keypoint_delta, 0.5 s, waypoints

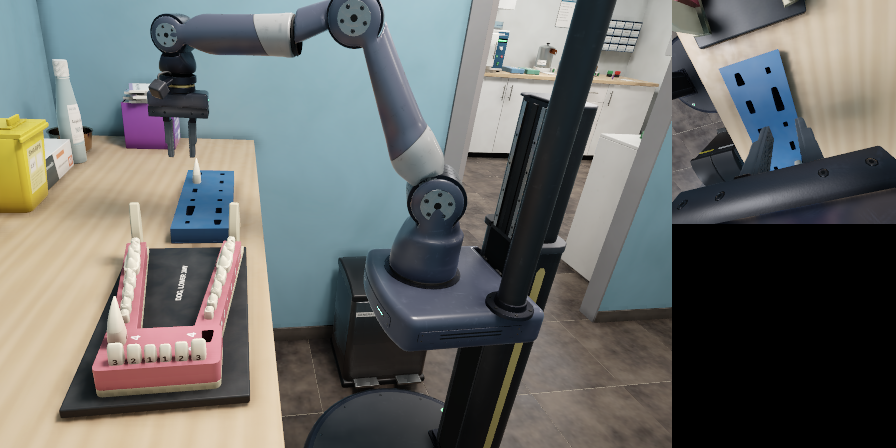R -296 288 926, -1 100 0, -98 -1 -19, 30. Base. Camera 453, 3 42 91, 100 -8 0

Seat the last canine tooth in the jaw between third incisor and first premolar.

R479543669501501502501501502 B500500500
